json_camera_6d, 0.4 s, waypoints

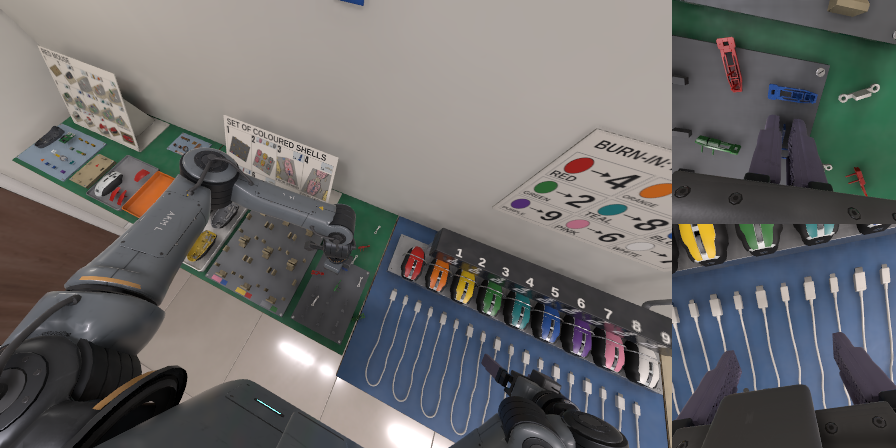R 423 361 547, 14 10 99, 91 38 -17, 94. L 5 140 778, 0 41 91, 44 -82 37, 12. Base. Head 25 66. Camera 794, 0 -41 -91
{"right": {"position": [0.423, 0.361, 0.547], "rotation": [0.394, -0.918, 0.036, 0.908, 0.383, -0.168], "gripper": 0.094}, "left": {"position": [0.005, 0.140, 0.778], "rotation": [-0.900, -0.397, 0.179, 0.435, -0.820, 0.371], "gripper": 0.012}, "base": [0.000, 0.000, 0.000], "head": [0.436, 1.150]}

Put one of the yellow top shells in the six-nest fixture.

{"right": {"position": [0.423, 0.361, 0.547], "rotation": [0.394, -0.918, 0.036, 0.908, 0.383, -0.168], "gripper": 0.094}, "left": {"position": [0.002, 0.145, 0.775], "rotation": [-0.900, -0.397, 0.180, 0.436, -0.820, 0.371], "gripper": 0.012}, "base": [0.000, 0.000, 0.000], "head": [0.434, 1.151]}
